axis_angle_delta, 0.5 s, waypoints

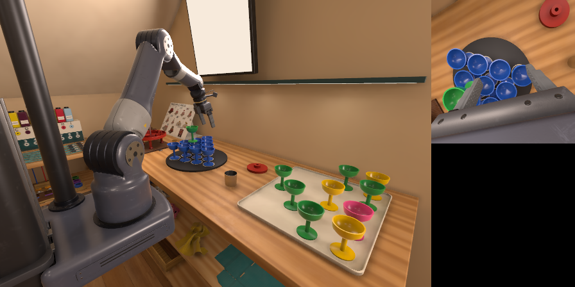R 603 269 229, 31 -5 -95, -16 -99 0, 87. Base. Camera -67 -523 445, 64 70 -30, 73 -68 -2

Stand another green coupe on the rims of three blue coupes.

position: 1.6 -19.3 -4.5; rotation: 0.10 0.44 -0.89 8.9
base: 0.0 0.0 0.0
